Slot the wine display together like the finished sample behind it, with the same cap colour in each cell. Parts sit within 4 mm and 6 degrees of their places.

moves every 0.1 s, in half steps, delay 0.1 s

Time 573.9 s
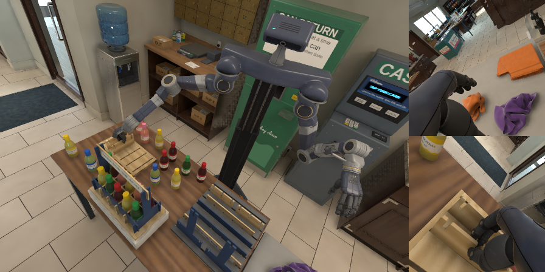C543 R407738471506600501416504555001t515537624i523554625m506552625r490543556l478542551e477644500 L662668350493597477529524592096t515512623i521394624m504394625r487393622l472396602e677685432

R508508505495500506500e501500508
R508508505496500504500
R506508505496500504500
R506510505t499511497i499495499m500494497
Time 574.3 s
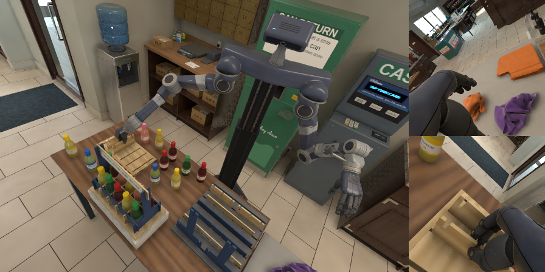C543 R408739472502600498416503554001t515537624i523554625m506552624r490543556l478542551e478644503 L662668350493597477529524592096t515512623i521394624m504394625r487393622l472396602e677685432

Rt499512496i499495498m500493497
Rt499513496
Ri499495498
R504504502
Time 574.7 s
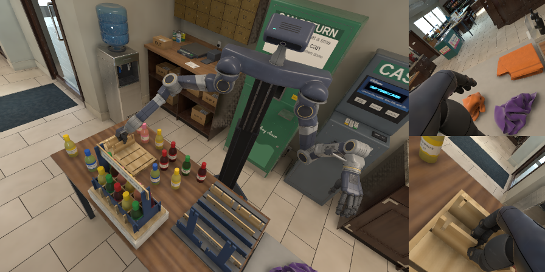C543 R408740472501600497416503554001t515537624i523554625m506552624r490543556l478542551e478644504 L662668350493597477529524592096t515512623i521394624m504394625r487393622l472396602e677685432

R502498500498500498500
R498492498498500496500
R492490495t498510496i499496498m499494497
R493492491t498508497i499497499m500495497
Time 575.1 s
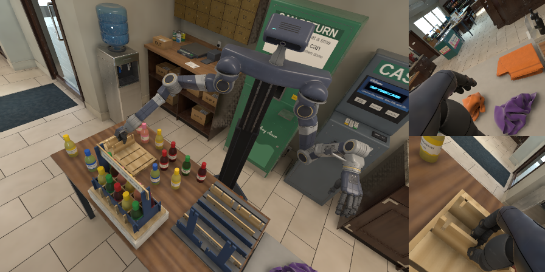C543 R407739472503600496416505554001t515537624i523554625m506552625r490543556l478542551e478644504 L662668350493597477529524592096t515512623i521394624m504394625r487393622l472396602e677685432

R498496496498500502500
R504502502493500505500t499509497
R505506507493500505500i500497499m499496498
R507508507496500504500
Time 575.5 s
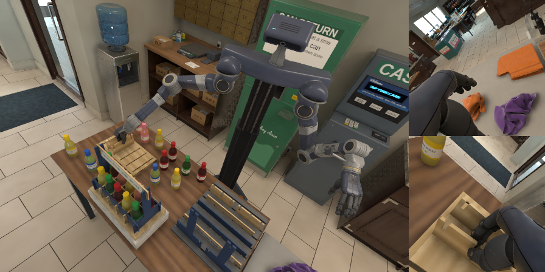C543 R407739471501600494416504554001t515537624i523554625m507552624r490543556l478542551e478644504 L662668350493597477530524592096t515512623i521394624m504394625r487393622l472396602e677685432

R507508507496500504500
R506508505496500504500
R504504504
hold
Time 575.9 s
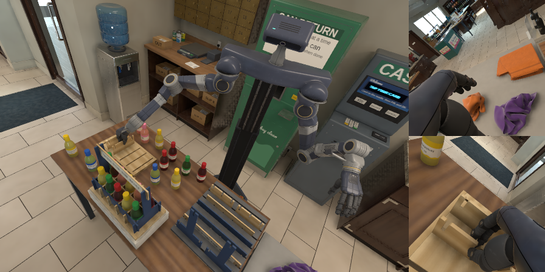C543 R407741472499600491416504554001t514537624i523554625m506552624r490543556l478542551e479646506 L662668350493597477529524592096t515512623i521394624m504394625r487393622l472396602e677685432

Rt499511496i499496498m500494497
Rt500513496i499495498m500493497
Rt500510497i499496499m500495498
Rt500503499i500499500m499498499
Rt500499500i500501500m499501500
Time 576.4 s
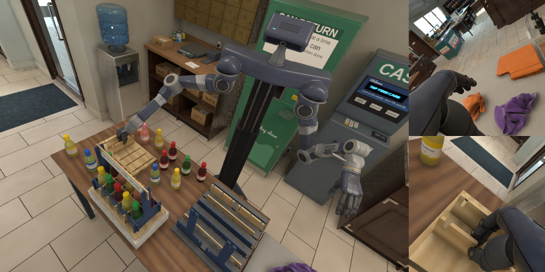C543 R407741472498600491416504554001t515537624i523554625m507552625r490543556l478542551e480646507 L662668350493597477529524592096t515512623i521394624m504394625r487393622l472396602e677685432

Rt499497500i500502500m500502500
R502498502t499497500i500504500m500504500
R502480504t499496500i500505500m500504500
R501456506t500493500i500509500m500511500r500500503l500499504e496470520
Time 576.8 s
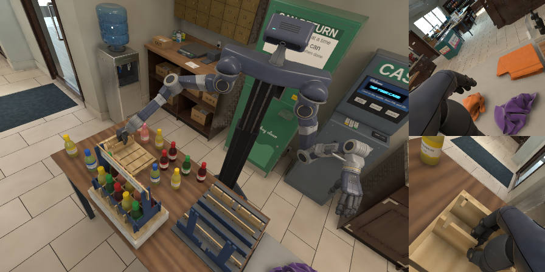C543 R407741472499600491416504554006t515534624i523556625m507554625r490543556l478542551e480646507 L662668350493597477529524592096t515512623i521394624m504394625r487393622l472396602e677685432

R503432506500494502500t501495500r500499504l500499503e497454532
R503414506500488502500m500507501r500498507l501498506e500444540
R504402502500482500500r500499504l500500503e505436545
R512400497502474500500t500499500r500501504l500500503e509434545
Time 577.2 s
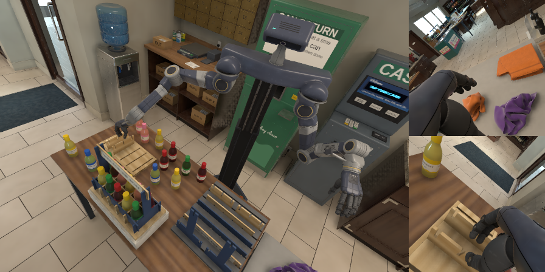C543 R407725473498600491413503549021t515529624i523565625m506565625r490541561l479540555e479636514 L662668350493597477530524592096t515512623i521394624m504394625r487393622l472396602e677684432

R536414482502470500500r500500502l500500502e512436541
R562438466500474500500r500500502
R581466456500478500500
R590488449502482500500r500499501l500500501e505488509
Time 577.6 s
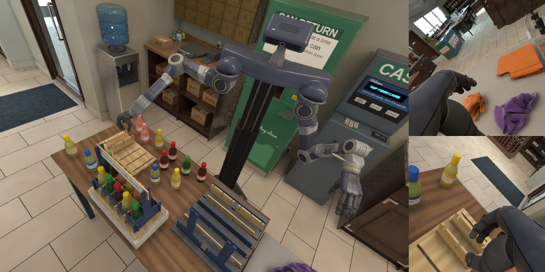C543 R417708468499600492405502530022t515528624i523565625m506565626r490541564l478540558e482623523 L662668350493597477529524592096t515512623i521394624m504394625r487393622l472396602e677685432

R592498447502486500500r500499501e498494498
R592500447500486500500e497504494
R592502449500486500500r500500501e495510491
R592500449500486500500e491512485
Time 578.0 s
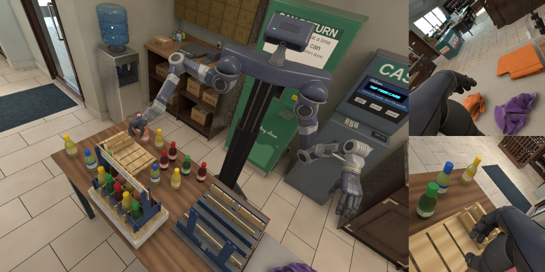C543 R437708456499600493402501519022t515528624i523565625m506565626r490540565l478540559e483622524 L662668350493597477529524592096t515512623i521394624m504394625r487393622l472396602e677685432

R594500449500486498500l501499501e488516479
R594500449500486498500e485518470
R594500447500486500500e480520458
R592500447502486500500e477522451
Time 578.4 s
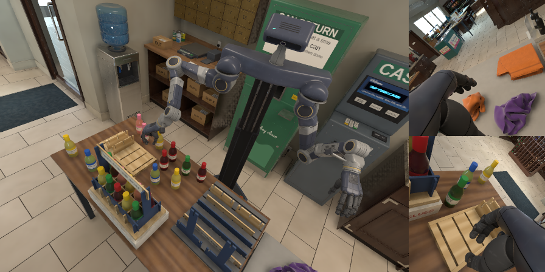C543 R455708446500600493400501510022t515528624i523565625m506565626r490540566l479539560e480625519 L662668350493597477529524592096t515512623i521394624m504394625r487393622l472396602e677685432

R592500449502486500500e478528443
R592500449500486500500e480532438
R592500449500486500500e483538428
R593500451502484500500e488542418
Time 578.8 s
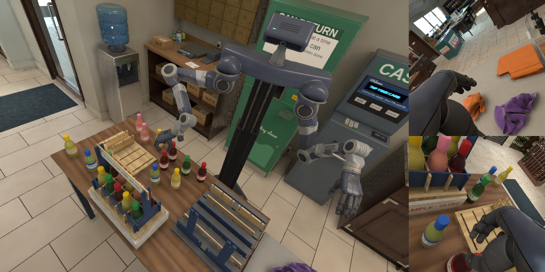C543 R478708432500600494400500498022t515528624i523565625m506565626r490540566l479539560e475632506 L662668350493597477529524592096t515512623i521394624m504394625r487393622l472396602e677685432

R593500451502484500500e493542413
R593498451500482500500e499538407
R593500453500482500500e508538404
R595500455500482500500e516540401
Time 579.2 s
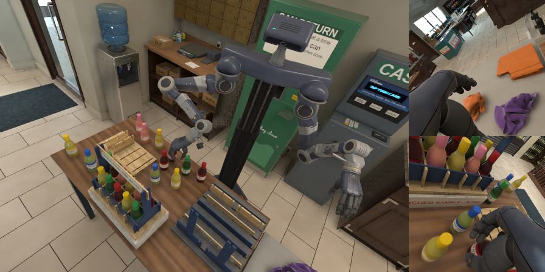C543 R499708421501600495401500484022t515528624i523565625m506565626r490540566l479539560e474641487 L662668350493597477529524592096t515512623i521394624m504394625r487393622l472396602e677685432

R595500457502480500500e526540400
R597500458502480500500e534536401
R597500458502478500500e542532404
R597500460500476500500e550526409
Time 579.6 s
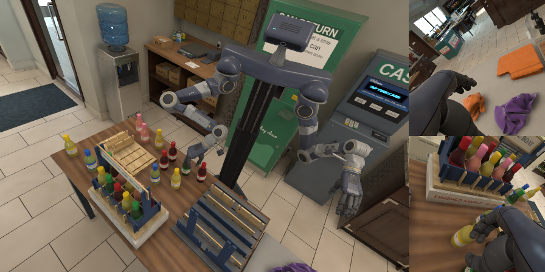C543 R521708411501600496405500470022t515528624i523565625m506565626r490540566l479539560e480649465 L662668350493597477529524592096t515512623i521394624m504394625r487393622l472396602e677685432

R597500460500476500500e553522413
R597500460500476500500e561518416
R596502462500476500500e564512422
R594506463500474500500e565508432
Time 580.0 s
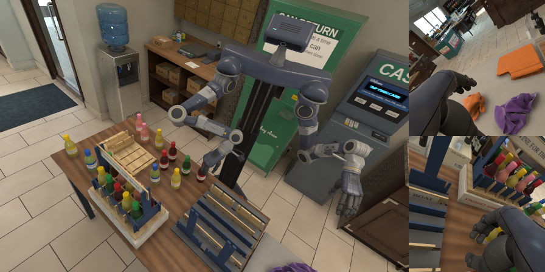C543 R542708402501600497412499453022t515528624i523565625m506565626r490540566l479539560e492654445 L662668350493597477529524592096t515512623i521394624m504394625r487393622l472396602e677685432

R586524465502470500500e560506446
R576544470502468500500e550508461
R552562479500468500500e530508481
R527572489500468500500e513508495
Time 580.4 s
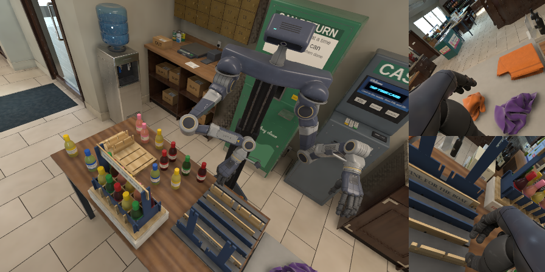C543 R561715394500600499425500434022t515528624i523565625m506565626r490540566l479539560e505656432 L663668350493597477529524592096t515512623i521394624m504394625r487393622l472396602e677685432

R510562497500476500500e502506504
R500544502500484500500e497504506
R498522504
R498506502
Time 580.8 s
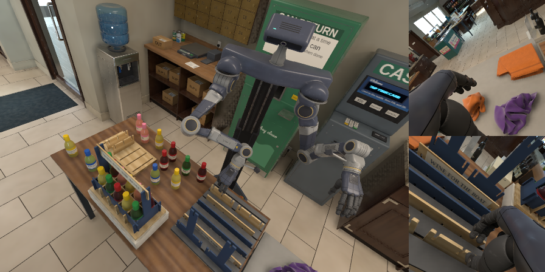C543 R563727393499600500436500423022t515528624i523565625m506565626r490540566l479539560e507658432 L662668350493597477529524592096t515512623i521394624m504394625r487393622l472396602e677685432

hold
hold
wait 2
R498500504
R495500506
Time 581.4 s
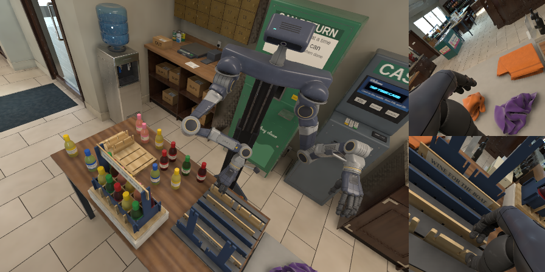C543 R563728393499600500436500423022t515528624i523565625m506565626r490540566l479539560e507658432 L662668350493597477529524592096t515512623i521394624m504394625r487393622l472396602e677685432

hold
hold
hold
R498516500
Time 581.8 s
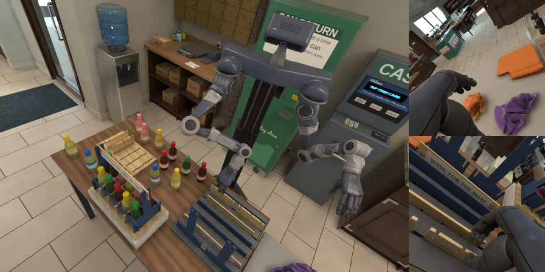C543 R563728393499600500436500423022t515528624i523565625m506565626r490540566l479539560e507658432 L662668350493597477529524592096t515512623i521394624m504394625r487393622l472396602e677685432

R498532500500498498500
R498540500
R498544502e510514503
R500540502e512512501
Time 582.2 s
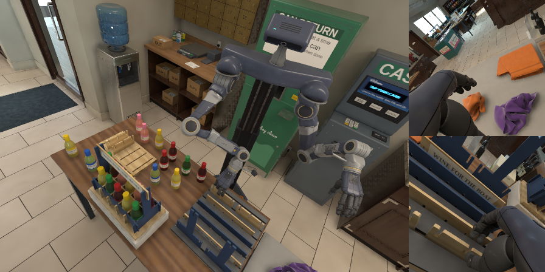C543 R563734393500600500437500422022t515528624i523565625m506565626r490540566l479539560e507660434 L662668350493597477529524592096t515512623i521394624m504394625r487393622l472396602e677685432

R500532502e510510503
R500518504
hold
hold
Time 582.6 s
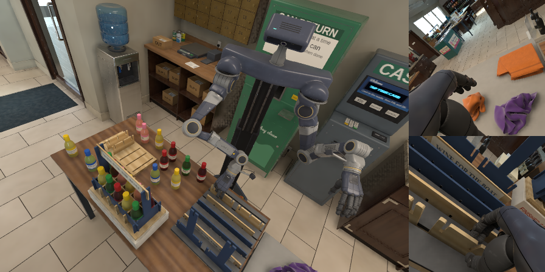C543 R563741393500600500437500422022t515528624i523565625m506565626r490540566l479539560e509662434 L662668350493597477529524592096t515512623i521394624m504394625r487393622l472396602e677685432

Rt500504500i500496500m500495500
Ri500495500
Rt500504500i500495500m500494500
Rt500504500i500495500m500494500
Ri500495500m500494500
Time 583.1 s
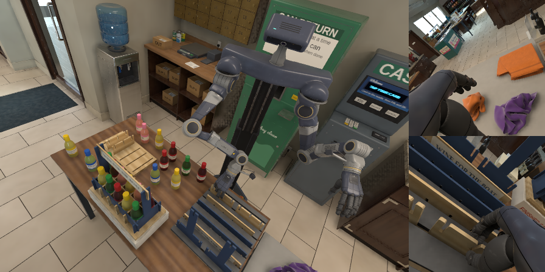C543 R563741393500600500437500422014t515531624i523561625m506560626r490540566l479539560e509662434 L662668350493597477529524592096t515512623i521394624m504394625r487393622l472396602e677685433

Rt500504500i500495500m500494500
Rt500504500i500495500m500494500
Rt500504500i500494500
Rt500501500i500499500m500498499
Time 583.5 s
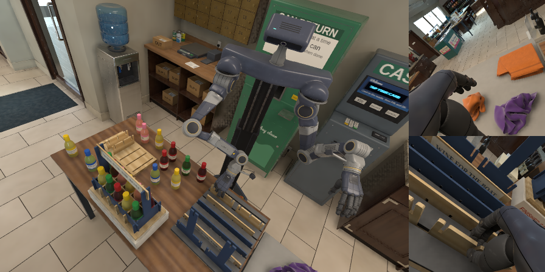C543 R563741393500600500437500422004t515535624i524555626m506554626r490540566l479539560e509662434 L662668350493597477529524592096t515512623i521394624m504394625r487393622l472396602e677685433

Rt501507497i499498498m499496497r500500498l500500499
R500498502t501513495i499496497m499494496r500500497l501500497
R500492502t501514495i499495497m499493496
R500480502r500500497l501501497
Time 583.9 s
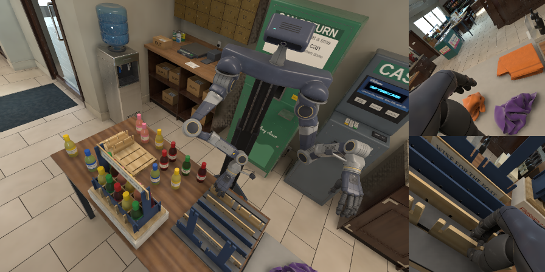C543 R563741393500600500437500422002t515536624i523553625m506553626r490540565l479539559e509662434 L662668350493597477529524592096t515512623i521394624m504394625r487393622l472396602e677685433

R498460502r500500497l501500497
R498446504e487480493
R498446504r500500497l500500498e489478491
R500456502e493484493
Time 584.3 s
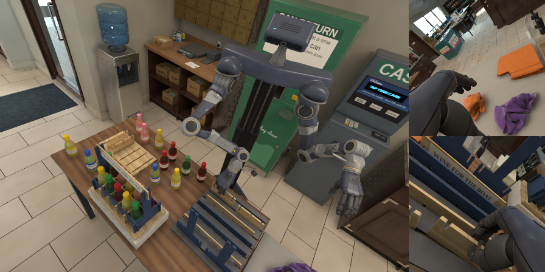C543 R563733393500600500437500422001t515537624i524553624m506552625r490540561l480539555e507660433 L662668350493597477529524592096t515512623i521394624m504394625r487393622l472396602e677685432

R500476502r500501497l500500498e496492496
hold
Rr500501498l500501498
hold
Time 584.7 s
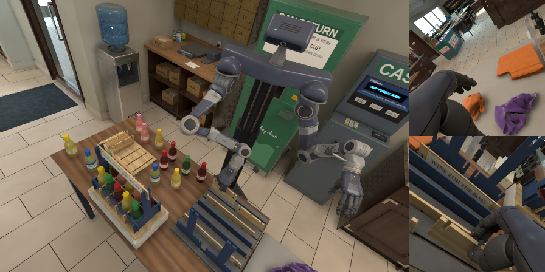C543 R563727393500600500437500422001t515537624i524553624m506552625r490541558l479539553e506657432 L662668350493597477529524592096t515512623i521394624m504394625r487393622l472396602e677685432

hold
Rr499501499l500501499
R500488504
R500468504
R498442502r500501499l500501500
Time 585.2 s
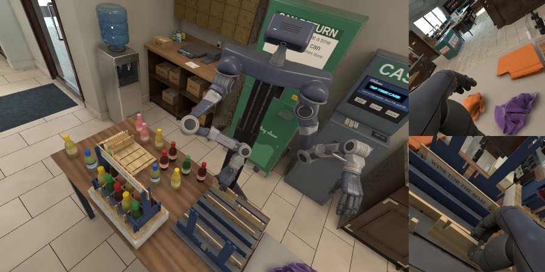C543 R563725393500600500437500422001t515537624i524553624m506553625r490542557l478541551e506657432 L662668350493597477529524592096t515512623i521394624m504394625r487393622l472396602e677685432

R498418502e489470489
R498404504500502500500e489464485
R493398505e489460485
R473406509500506502500e478462496
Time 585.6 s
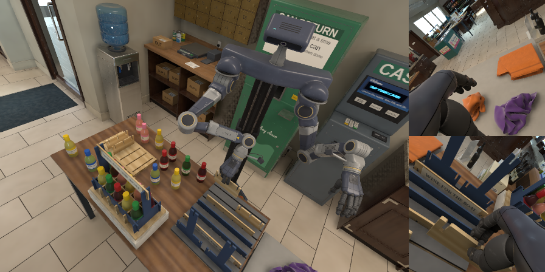C543 R562707393501600500436500423001t515537624i524553624m506552625r490543556l478542551e503652430 L662668350493597477529524592096t515512623i521394624m504394625r487393622l472396602e677685432

R442424516502516504500e463454508
R419450524504522504500e446432517
R405476526504524504500e439416526
R397494528504528504500e440412536
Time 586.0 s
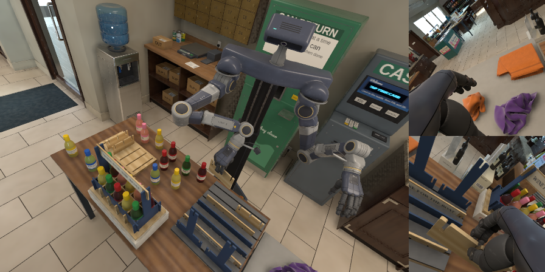C543 R549693397498600501428499431001t515537624i524553624m506552625r490543556l478542551e496640432 L663668350492597477529524592096t515512623i521394624m504394625r487393622l472396602e677685433

R394498529503528506500e447430547
R396498530503528506500e452454557
R399500528503528506500e453472566
R397500528503528506500e459480570
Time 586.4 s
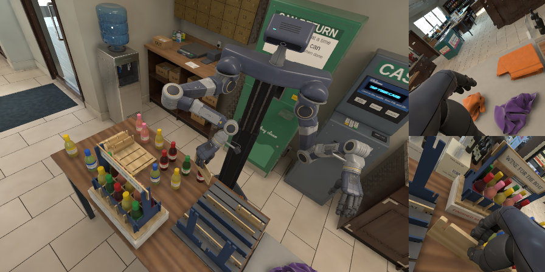C543 R525692402495600504414497448001t515537624i524553624m506552625r490543556l478542551e483625442 L662668350493597477529524592096t515512623i521394624m504394625r487393622l472396602e677685432

R399500528503528506500e465482569
R398498530503528506500e469484571
R400498534503528506500e475488570
R402500536501528506500e481482564
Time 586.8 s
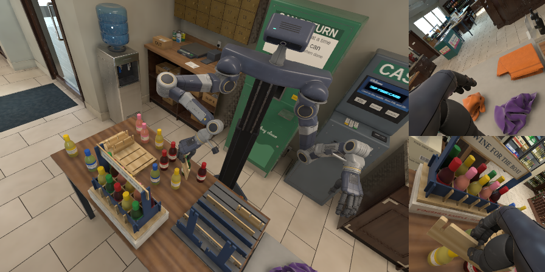C543 R502692409492599508405495468001t515537624i524553624m506552625r490543556l478542551e475621458 L662668350493597477530524592096t515512623i521394624m504394625r487393622l472396602e677684433

R403498540501528506500
R405498545503530506500
R407500549503530506500e492488557
R408498553503530506500e497484550
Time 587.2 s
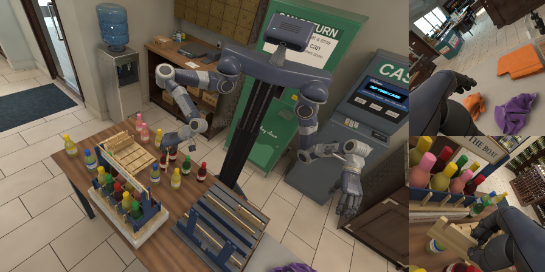C543 R483692416490599512401492487001t515537624i524553624m506552625r490543556l478542551e471618473 L662668350493597477529524592096t515512623i521394624m504394625r487393622l472396602e677685432

R410498557503530506500e499490550
R413500561503530506500e501494546
R417498564503530508500e501492544
R419498566503530508500e504494541
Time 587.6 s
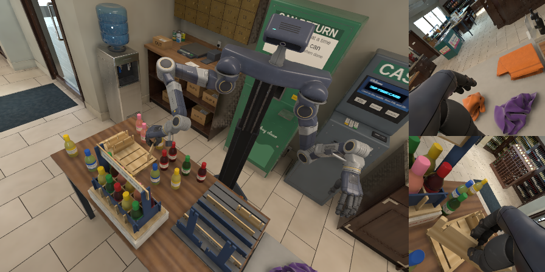C543 R460693431489598518402487513001t515537624i524553624m506552625r490543556l478542551e471615485 L662668350493597477529524592096t515512623i521394624m504394625r487393622l472396602e677685432

R419500568503530506500e504496537 Le500500500
R421498568503530506500
R419496568503530506500
R421506566503530506500
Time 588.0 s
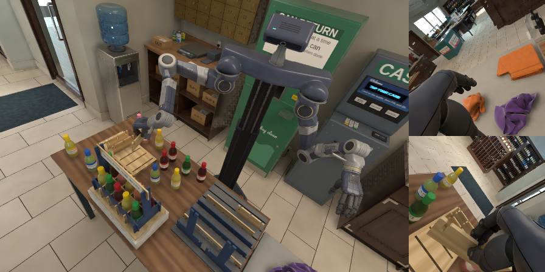C543 R441692445489597523408481535001t515537624i524553624m506552625r490543556l478542551e472614495 L662668350493597477530524592096t515512623i521394624m504394625r487393622l472396602e677684432

R421514564503530506500
R432536555503526506500
R452566541501518506500
R473588525502510504500e500554482
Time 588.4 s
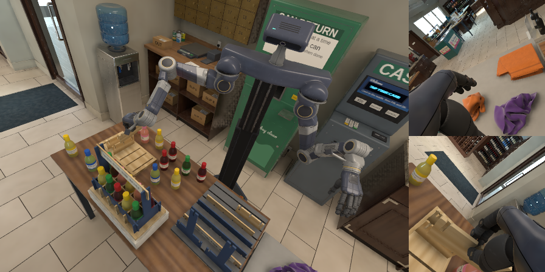C543 R425699459491596527418477553001t515537624i524553624m506552625r490543556l478542551e472619498 L662668350493597477529524592096t515512623i521394624m504394625r487393622l472396602e677685432

R491600509500504502500e501560470
R500600500e505564470
R504596498e507566467
R504580498t501513496i499496499m500492496e509554471
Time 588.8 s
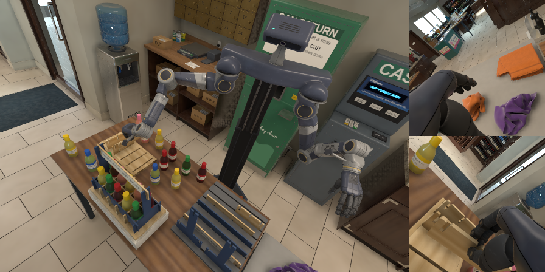C543 R422721461491596528420476556001t515537624i524553624m506552625r490543556l478542551e473633493 L662668350493597477529524592096t515512623i521394624m504394625r487393622l472396602e677685432

R504556500e508538479
R504532500
hold
hold
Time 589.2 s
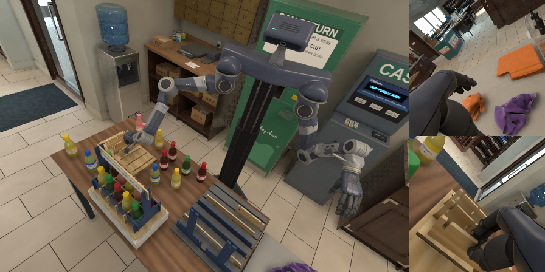C543 R422732461491596528420476555001t516538624i524554625m507553625r490543556l478542551e474642488 L662668350493597477529524592096t515512623i521394624m504394625r487393622l472396602e677685432

R502498502
hold
R502502500
R504506498502496502500
R504508498502494504500
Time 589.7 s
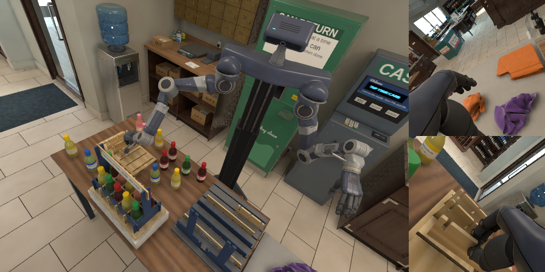C543 R422733461490596527420476555001t516538624i524554625m507553625r490543556l478542551e474642488 L662668350493597477529524592096t515512623i521394624m504394625r487393622l472396602e677685432

R504508498501494506500
R504508498502494504500
R504508498
R504506498
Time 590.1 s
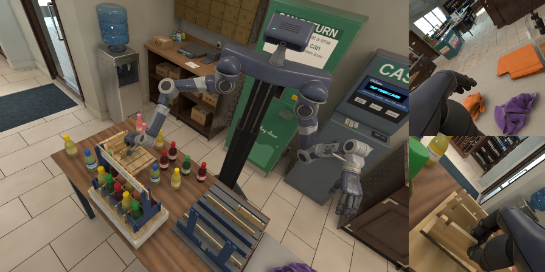C543 R423735460486595528419473551001t516538624i524554625m507553625r490543556l478542551e475643488 L662668350493597477529524592096t515512623i521394624m504394625r487393622l472396602e677685432

R508504497
R506502497498500500500
R502500500496502498500t500510496m499493496
R497498506495502493500t499508497i499496499m499495497
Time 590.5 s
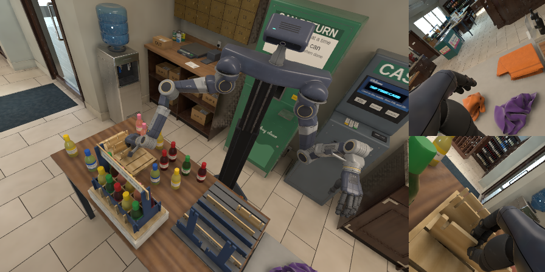C543 R424736459486595528418473551001t516538624i524554625m507552625r490543556l478542551e475645487 L662668350493597477529524592096t515512623i521394624m504394625r487393622l472396602e677685432

R493496507493502491500
R491496505491502491500
R493498507491500491500
R493498507493500491500
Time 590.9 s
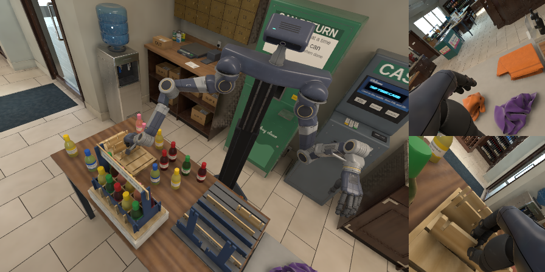C543 R423736460492597523418481554001t515537624i524554625m506552625r490543556l478542551e475644490 L662668350493597477529524592096t515512623i521394624m504394625r487393622l472396602e677685432

R493498505493502491500
R493498505493502491500
R493498505491502491500e499492510
R493498507493502491500
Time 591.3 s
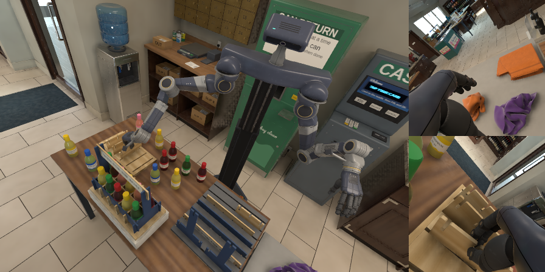C543 R421736460499598518417490555001t515537624i524554625m506552625r490543556l478542551e475643493 L662668350493597477529524592096t515512623i521394624m504394625r487393622l472396602e677685432

R495498508493502491500
R497498506495500493500
hold
hold
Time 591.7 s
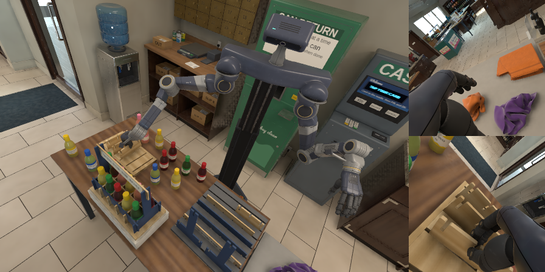C543 R420736461506599513417498556001t515537624i524554625m506552625r490543556l478542551e475642495 L662668350493597477529524592096t515512623i521394624m504394625r487393622l472396602e677685432

R502498500
hold
R502500500498500502500
R500500500496500502500
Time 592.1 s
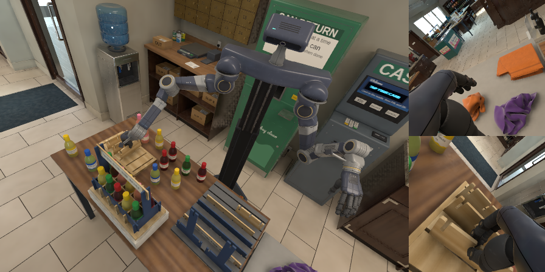C543 R420736461506599513417498556001t515537624i523554625m506552625r490543556l478542551e475642494 L662668350493597477529524592096t515512623i521394624m504394625r487393622l472396602e677685432

R500500502494500501500
R500502502494500501500
R500502500494500503500
R498500500494500503500
